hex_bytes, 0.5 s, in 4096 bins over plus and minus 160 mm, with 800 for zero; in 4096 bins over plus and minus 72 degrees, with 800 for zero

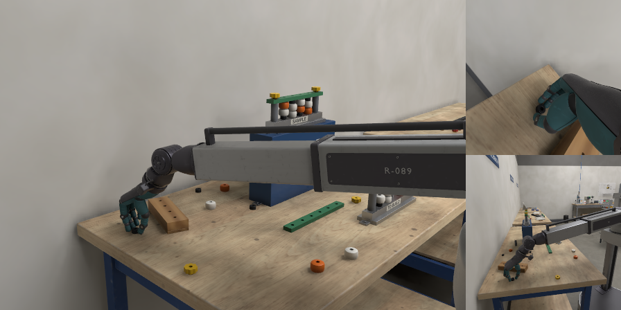R -259 510 1105, 0 100 0, -87 0 49, 21, tips 15 29 122, 21 66 123, 4 65 123, -12 65 119, -28 67 108. Base. Camera 526, 0 27 96, 100 0 0

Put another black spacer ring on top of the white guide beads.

7FC80380A800800800FF980D87C7DA7F47CB7F48007C17F58007A38007FD7C9801800800800
